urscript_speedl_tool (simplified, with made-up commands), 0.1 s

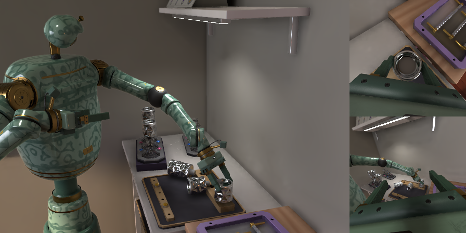R -255 325 1086, 75 8 66, 66 -12 -74, 110. L 172 682 1287, 47 79 -39, -63 0 -77, 72. Base. Camera 784, -1 30 95, 100 3 0

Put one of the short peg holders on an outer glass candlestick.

right: speedl(in_tool([0.000, 0.000, 0.000, 0.00, 0.00, 0.00]), a=5)
right: rq_move(0)
left: speedl(in_tool([0.064, -0.021, -0.116, 0.04, -0.02, -0.03]), a=5)
left: rq_move(111)
set_base([0.000, 0.000, 0.00])
